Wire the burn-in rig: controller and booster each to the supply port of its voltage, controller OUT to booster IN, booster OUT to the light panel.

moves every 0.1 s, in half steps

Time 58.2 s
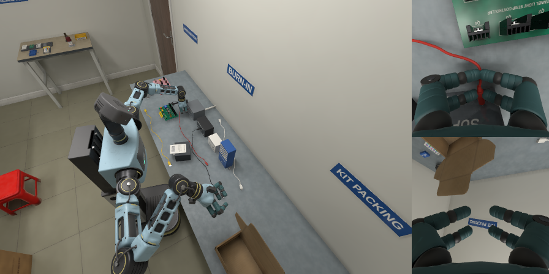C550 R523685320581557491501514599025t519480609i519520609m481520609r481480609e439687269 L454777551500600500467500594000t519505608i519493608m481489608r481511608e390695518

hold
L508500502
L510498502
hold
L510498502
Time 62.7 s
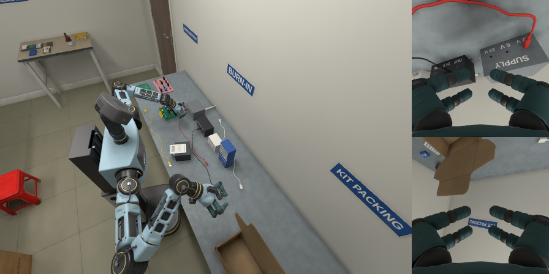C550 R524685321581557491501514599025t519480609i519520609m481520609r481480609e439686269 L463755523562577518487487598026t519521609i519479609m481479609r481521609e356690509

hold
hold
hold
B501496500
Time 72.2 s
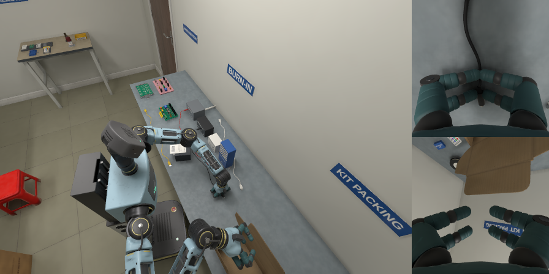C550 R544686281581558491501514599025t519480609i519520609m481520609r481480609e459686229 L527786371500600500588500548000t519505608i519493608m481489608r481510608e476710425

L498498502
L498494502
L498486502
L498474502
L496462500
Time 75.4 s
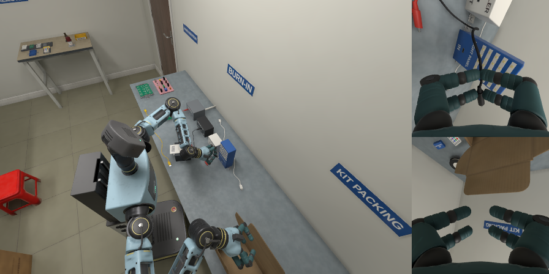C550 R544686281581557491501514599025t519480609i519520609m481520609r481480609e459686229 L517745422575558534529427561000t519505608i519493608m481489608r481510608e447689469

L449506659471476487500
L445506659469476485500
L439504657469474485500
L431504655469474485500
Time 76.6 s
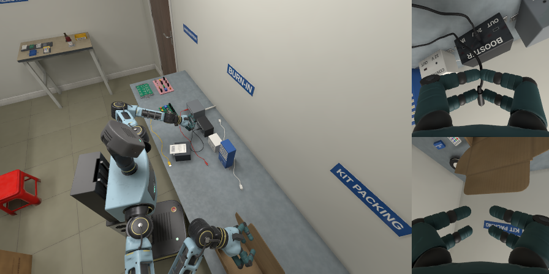C550 R544685281581557491501514599025t519480609i519520609m481520609r481480609e459686229 L481748492574558534484466593000t519505608i519493608m481489608r481510608e368694462

L405498617474480499500e485410483
L415498602474482509500e516388499
L426498592473482519500e535398510
L434508587468482536500e543440522
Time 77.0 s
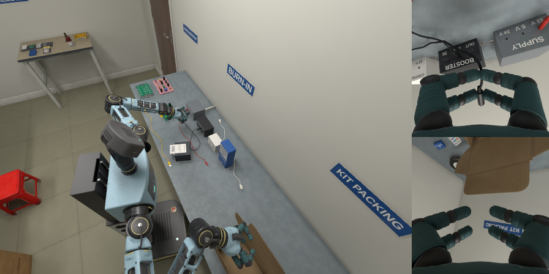C550 R544685281581557491501514599025t519480609i519520609m481520609r481480609e459686229 L466749509569565532475479595000t519505608i519493608m481489608r481510608e367678461

L438520583460484552500e548484534
L447536573455486564500e568510551
L459550558453486570500
L476566545455484574500
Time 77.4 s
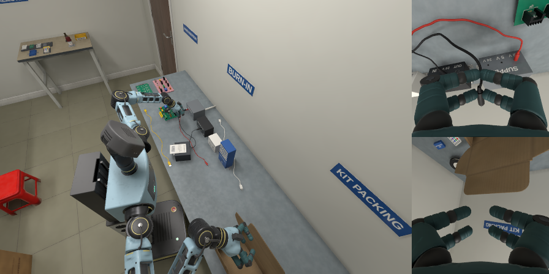C550 R544685281581557491501514599025t519480609i519520609m481520609r481480609e459686229 L457754522542588520472492596000t519505608i519493608m481489608r481510608e377677468

L490582535459484576500
L505596522467486566500
L513606513474488551500
L514594505486492533500
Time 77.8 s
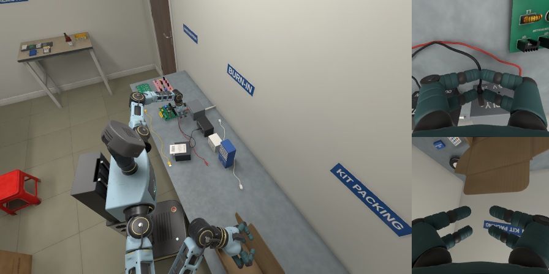C550 R544685281581558491501514599025t519480609i519520609m481520609r481480609e459686230 L456768527508600503467500594000t519505608i519493608m481489608r481510608e397689477

L512572501
L508542500
hold
hold
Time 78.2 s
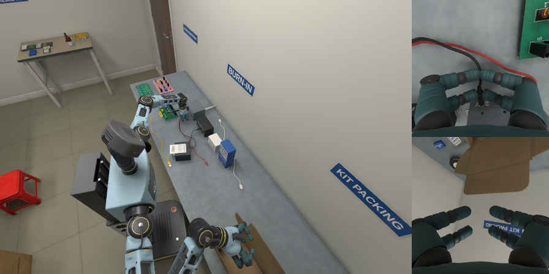C550 R544685281581557491501514599025t519480609i519520609m481520609r481480609e459686229 L457777527500600499465501594000t519505608i519493608m481489608r481510608e405696478

hold
L498500500
L498500500500500500500
hold
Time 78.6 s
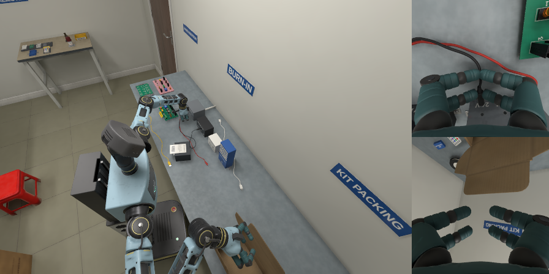C550 R544685281581557491501514599025t519480609i519520609m481520609r481480609e459686230 L457778528500600500465500594000t519505608i519493608m481489608r481510608e405696478

L498498498
hold
L500498498t500493495i500511492m500510493r500490493
L508496500t500492494i500513490m500512492r500488492
L516494503t500491493m500512491r500488491
L520494505i500513489
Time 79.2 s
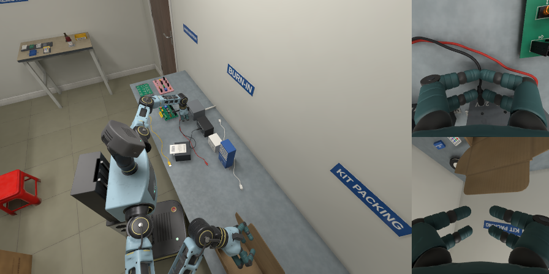C550 R544685281581557491501514599025t519480609i519520609m481520609r481480609e459686230 L458778528499600500465500594000t519505608i519493609m481489608r481510608e406697478

L520496507
L516496507
L512498505
L510498504
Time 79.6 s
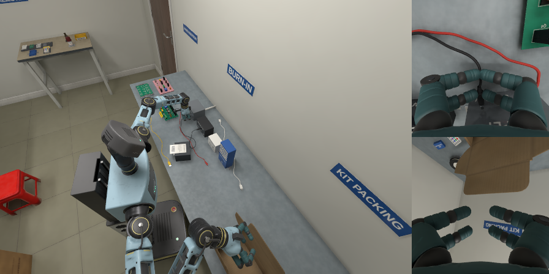C550 R544685281581557491501514599025t519480609i519520609m481520609r481480609e459686230 L461777529500600499465500594000t519505608i519493609m481489608r481510608e410698478

L508498504
L508498504
L508498504
L510498504
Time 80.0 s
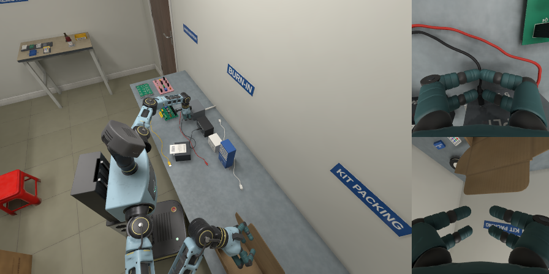C550 R544685281581557491501514599025t519480609i519520609m481520609r481480609e459686229 L463777530500600499465500594000t519505608i519493609m481490607r481509607e411700478

L510498502m500511492
L512498503
L512498503
hold
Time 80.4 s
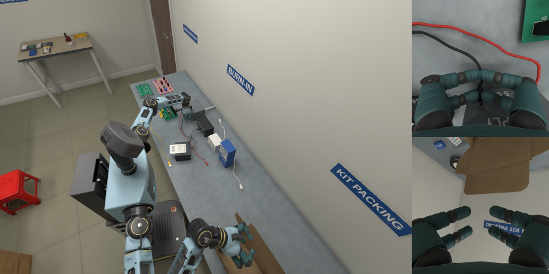C550 R543685281581557491501514599025t519480609i519520609m481520609r481480609e459686230 L463777530500600500465500594000t519505608i519493609m481490607r481509607e413700478

hold
hold
hold
Lm500507496r500494496
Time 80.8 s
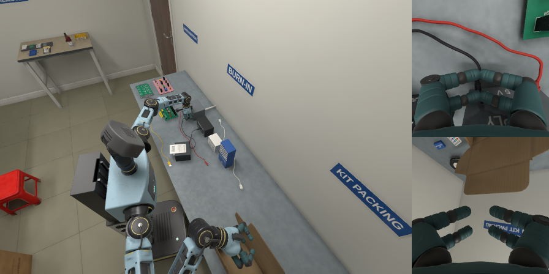C550 R544685281581557491501514599025t519480609i519520609m481520609r481480609e459686230 L465777531500600500465500594000t519505608i519493609m481494605r481505604e414701478

Li500514489
hold
Lm500507495r500493495
Lt500490493
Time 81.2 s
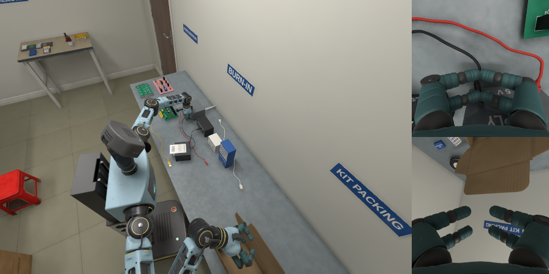C550 R544685281581557491501514599025t519480609i519520609m481520609r481480609e459686230 L465777531500600500465500594000t519505609i519493609m481495605r481505605e414701478

hold
hold
hold
L494498496
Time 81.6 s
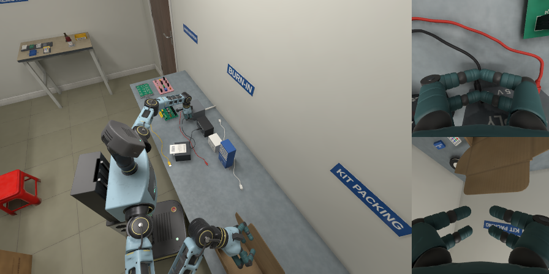C550 R544685281581557491501514599025t519480609i519520609m481520609r481480609e459686230 L465777531500600500465500594000t519505609i519493609m481495605r481505605e414701478

L490498490502496500500
L481502487502494500500
L479506481500490500500
L477512481500488498500
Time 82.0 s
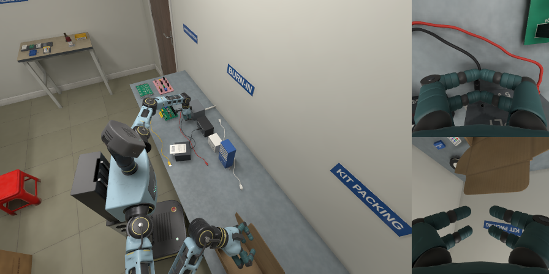C550 R544685281581557491501514599025t519480609i519520609m481520609r481480609e459686229 L463778529500600500462499593000t519505609i519493609m481495605r481505605e410699478

L481516483500486498500
L487520487500486500500
L492520490500488500500
hold
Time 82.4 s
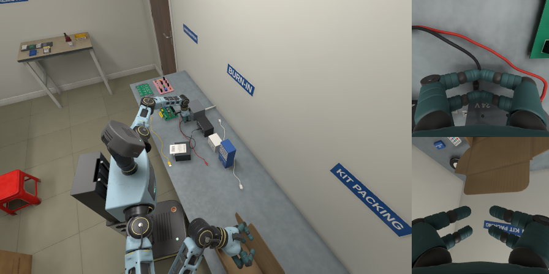C550 R544685281581557491501514599025t519480609i519520609m481520609r481480609e459686229 L461781527500600500455500589000t519505609i519493609m481495605r481505605e408698478

hold
L498502496
hold
hold
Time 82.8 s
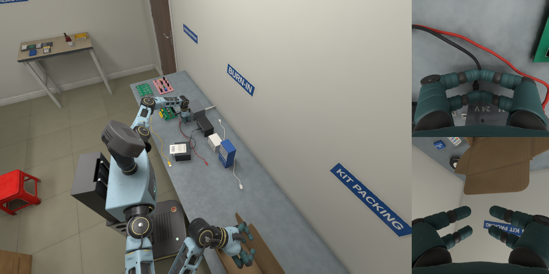C550 R544685281581557491501514599025t519480609i519520609m481520609r481480609e459686230 L460782527500600500454500589000t519505609i519493609m481495605r481505605e408698478

L498498498
hold
Lt500492493i500512490m500505496r500494496
Lt500501497i500503495m500498500r500502500
Lt500512499i500491499m500488503r500512503
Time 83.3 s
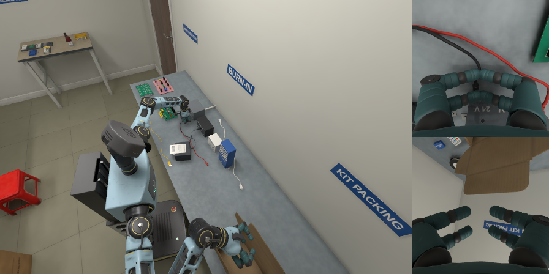C550 R544685281581557491501514599025t519480609i519520609m481520609r481480609e459686230 L460782527500600500454500589000t519505609i519493609m481494606r481506605e408698478

Lt500515500i500486500m500485503r500515503
Lt500515501i500485502r500513503
Lt500507501i500491501
Lm500497501
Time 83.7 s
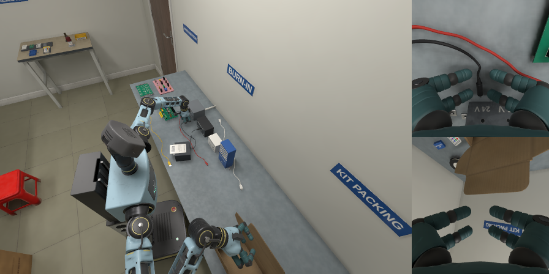C550 R544685281581557491501514599025t519480609i519520609m481520609r481480609e459686230 L460782527500600500454500589025t519521609i519480609m481480609r481519608e408698478

Li500499500
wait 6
L498496498
L498492498
L498490498
hold
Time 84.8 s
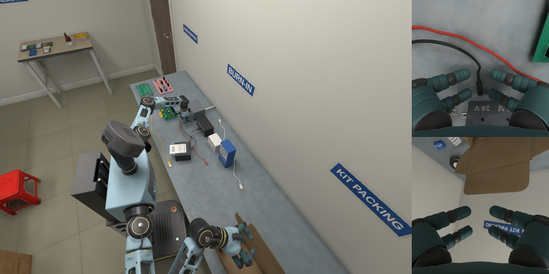C550 R544685281581557491501514599025t519480609i519520609m481520609r481480609e459686230 L460781527500600500454500589026t519521609i519479609m481479609r481521609e407698478

L498496498
hold
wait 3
L500498496
hold
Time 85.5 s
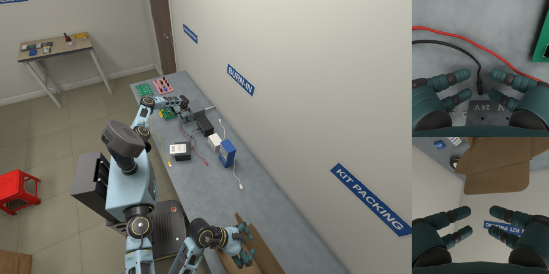C550 R544685281581557491501514599025t519480609i519520609m481520609r481480609e459686230 L460781526500600500454500589026t519521609i519479609m481479609r481521609e407698478

hold
L498498496
hold
L498498498
hold
L498500500500494500500
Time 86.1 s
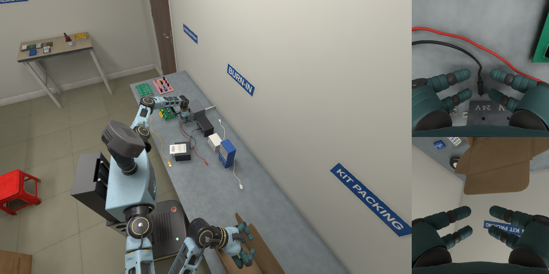C550 R544685281581557491501514599025t519480609i519520609m481520609r481480609e459686230 L460781526500600500454500589026t519521609i519479609m481479609r481521609e407698478

L498504498500486500500
L498510498500472500500
L500516498498456500500
L500518498498446500500
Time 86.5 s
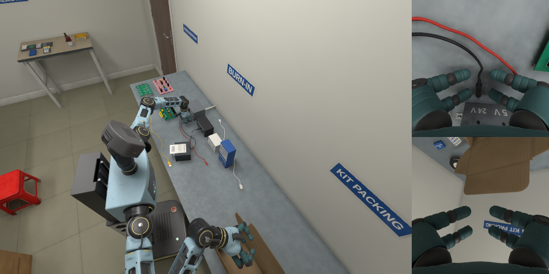C550 R544685281581557491501514599025t519480609i519520609m481520609r481480609e459686230 L460783526500600500440500580026t519521609i519479609m481479609r481521609e408698478

L502520498500442500500
L500518500500452500500
L498518500500470500500
L498512500
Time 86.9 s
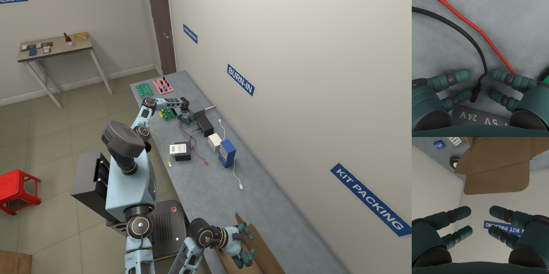C550 R544685281581557491501514599025t519480609i519520609m481520609r481480609e459686229 L460786526500600499422500563026t519521609i519479609m481479609r481521609e409700478

hold
L498504500
hold
hold
L498504500500500500500i500501500
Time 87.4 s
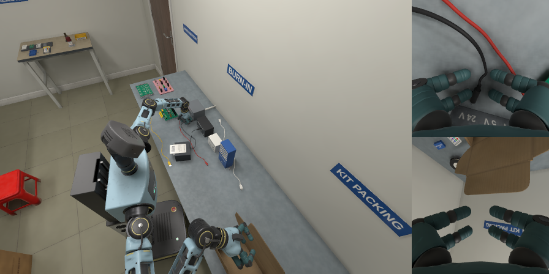C550 R544686281581557491501514599025t519480609i519520609m481520609r481480609e459686230 L460786526500600499422500562026t519521609i519479609m481479609r481521609e410701478

Lt500495500i500505500m500505500r500495500
hold
Li500505500
Lt500496501i500504501m500504501r500496501
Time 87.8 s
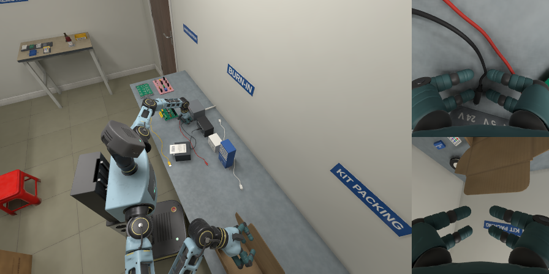C550 R544686281581557491501514599025t519480609i519520609m481520609r481480609e459686230 L460786526500600499421500562016t519516608i519484608m481484608r481516608e410701478

Lt500496501i500504501m500504501r500496501
Lt500496501i500504501m500504501r500496501
Lt500495500i500505500m500505500r500495500
Lt500495500i500505500m500505500r500495500
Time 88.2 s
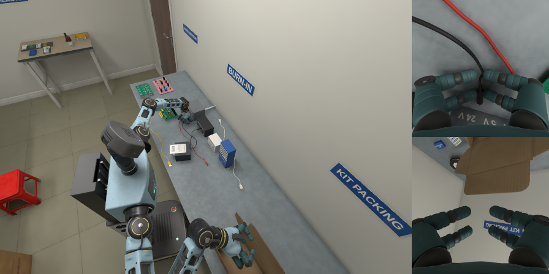C550 R544686281581557491501514599025t519480609i519520609m481520609r481480609e459686230 L460786526500600499421500562006t519511609i519489609m481488609r481512609e410701478

Lt500495500i500505500m500499500r500501500
Lt500495500i500505500m500499500r500501500
Lt500495500i500505500
Lt500495500i500505500
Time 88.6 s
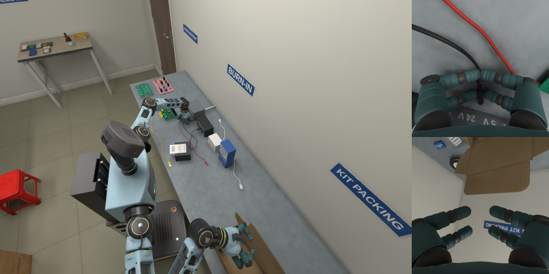C550 R544685281581557491501514599025t519480609i519520609m481520609r481480609e459686230 L460786526500600499421500562000t519506609i519493609m481487609r481513609e410701478

Lt500499500i500501500
Lt500497498i500504497m500505498r500495498
Lt500495496i500508494m500509495r500491495
Lt500493495i500511492m500511493r500489493
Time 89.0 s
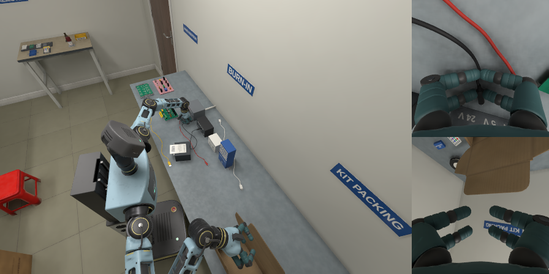C550 R544686281581557491501514599025t519480609i519520609m481520609r481480609e459686230 L460786526500600499421500562000t519506609i519493609m481488609r481511608e410701478

Lt500493495
hold
L498500498
L498496498
L498490498
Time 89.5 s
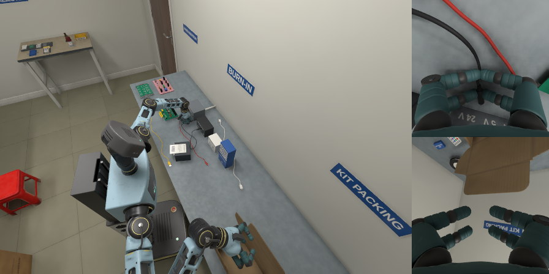C550 R544685281581557491501514599025t519480609i519520609m481520609r481480609e459686230 L460786526500600499421500562000t519506609i519493609m481489608r481510608e410701478

L498480500
L498468500
L498454498
L498444498
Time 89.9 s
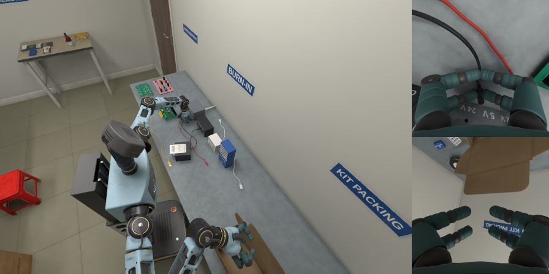C550 R544685281581557491501514599025t519480609i519520609m481520609r481480609e459686230 L460781526500600499422500562000t519506609i519493609m481489608r481510608e408699478

L498440498
L500446498
L498462498
L500480498
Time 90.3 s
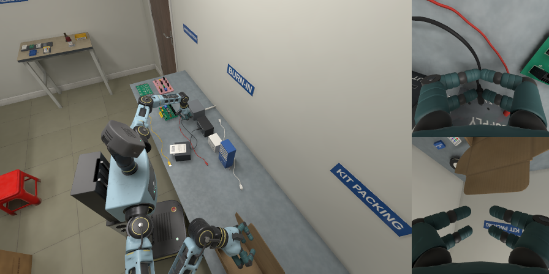C550 R544685281581557491501514599025t519480609i519520609m481520609r481480609e459686230 L460773526500600499422500562000t519506609i519493609m481489608r481510608e405695478

hold
hold
hold
L496504498500508500500
L494508498500518500500
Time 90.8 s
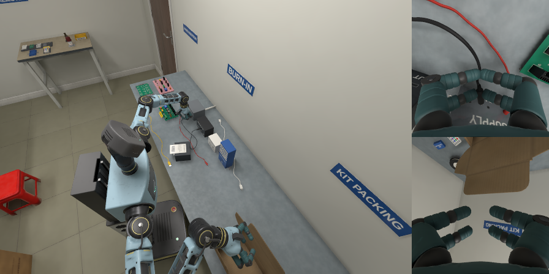C550 R544685281581557491501514599025t519480609i519520609m481520609r481480609e459686230 L460773526500600499422500563000t519505609i519493609m481489608r481510608e405695478

L492512500500540500500
L492512504500558500500
L492512506500568500500
L492510506500566502500
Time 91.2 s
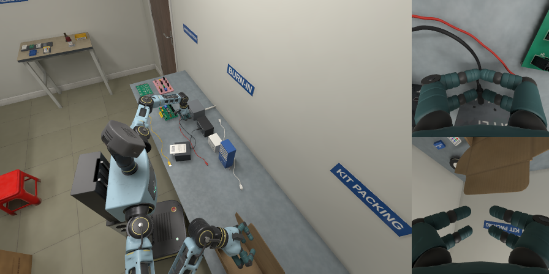C550 R544685281581557491501514599025t519480609i519520609m481520609r481480609e459686230 L459775527500600499441500581000t519505609i519493609m481489608r481510608e406696478

L494510504500550502500
L494510500502532502500
L496508498502518500500
hold
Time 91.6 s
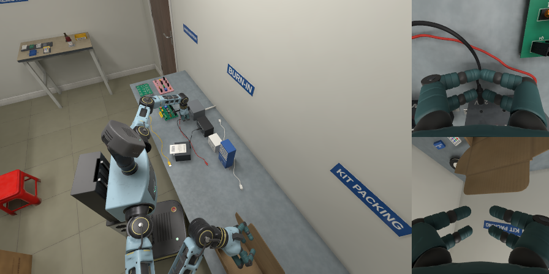C550 R544685281581557491501514599025t519480609i519520609m481520609r481480609e459686230 L459777528499600500461500592000t519505609i519493609m481489608r481510608e406697478

hold
hold
hold
L508498504t500492493i500513489m500512491r500488491
L516498507498500500500t500491493m500513491
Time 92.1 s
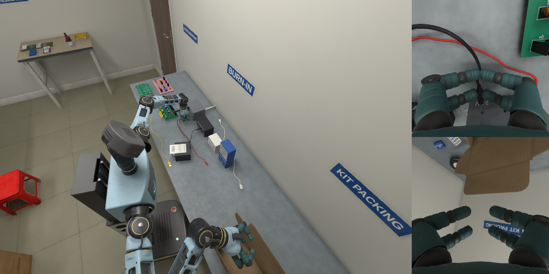C550 R544685281581557491501514599025t519480609i519520609m481520609r481480609e459686230 L459777528499600500462499593000t519505609i519493609m481489608r481510608e406697478

L520498509m500513490
L518498507
L514498505i500514489
L512498503
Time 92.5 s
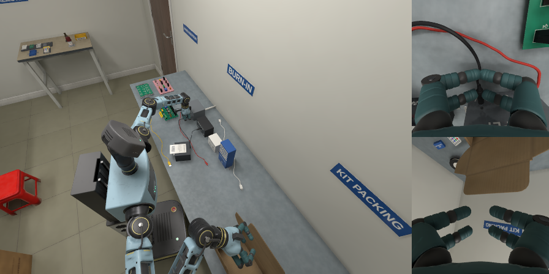C550 R544685281581558491501514599025t519480609i519520609m481520609r481480609e459686230 L462777529499600499463501593000t519505609i519494609m481489608r481510608e411700478

L510498504
L508498504
L508498504e518500501
L508498504
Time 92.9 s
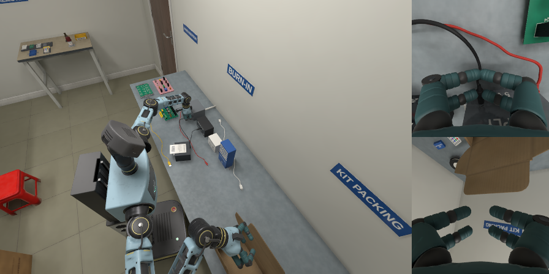C550 R544685281581557491501514599025t519480609i519520609m481520609r481480609e459686229 L464777530499600499463500593000t519505609i519494609m481489608r481510608e413701478

L510498504
hold
L510498504
hold
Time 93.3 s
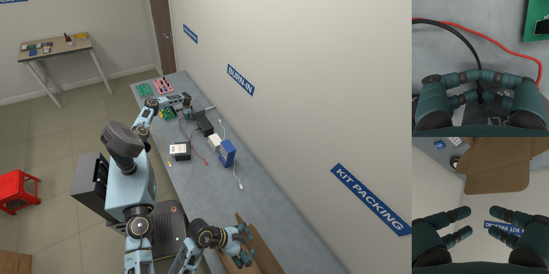C550 R544685281581557491501514599025t519480609i519520609m481520609r481480609e459686229 L464777531499600499463500593000t519505609i519494609m481489608r481510608e414701478

hold
hold
hold
L502500500t500493494i500512490m500512492r500489492
L498502498t500499497i500504495m500506496r500495496
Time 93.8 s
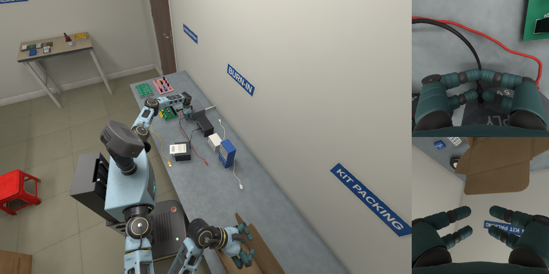C550 R544685281581557491501514599025t519480609i519520609m481520609r481480609e459686229 L465777531499600499463500593000t519506609i519494609m481489608r481510608e415701478

Lt500507500i500495499m500499500r500502500
L498500498t500509500i500491500m500496501r500505501
L494500494500498498500t500509501r500505501
L486502491t500505500m500496500r500504501
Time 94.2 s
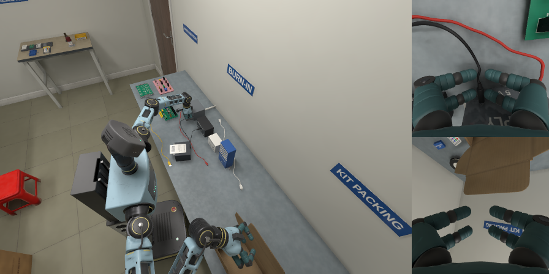C550 R544686281581558491501514599025t519480609i519520609m481520609r481480609e459686229 L465777530499600499462500593012t519515609i519486609m481486609r481514609e414700478

L479502487m500498500r500502500
L477502487
L484500491m500501500
Lr500499500
